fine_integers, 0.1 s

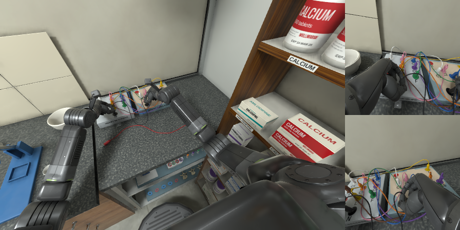R 643 -92 78, 27 63 -73, 93 -37 1, 0, tips 18 39 105, 20 49 106, 7 44 63, -10 41 57, -22 40 52. L 633 76 80, 28 -63 -72, -92 -40 -1, 0, tips 18 -41 106, 20 -49 107, 7 -44 64, -10 -41 58, -22 -41 52. Base. Camera 65 -29 572, 62 -25 -74, -37 -93 0
64251,-9215,7837,-21478,-14566,-8643,0,1833,3948,10511,1963,4931,10636,656,4437,6322,-996,4124,5684,-2153,4048,5190,63325,7573,8027,21640,-14284,8733,0,1813,-4099,10553,1974,-4926,10650,657,-4379,6403,-959,-4096,5761,-2154,-4117,5222,0,0,0

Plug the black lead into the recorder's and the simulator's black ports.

64220,-9321,6681,-21516,-14554,-8537,17,2101,6066,9113,2419,3061,9138,654,4432,6319,-992,4271,5587,-2129,4083,5150,63303,7597,6830,21667,-14264,8635,13,2199,-6351,8778,2467,-2827,8905,656,-4473,6294,-1013,-4151,5653,-2142,-4179,5116,1,-2,-3
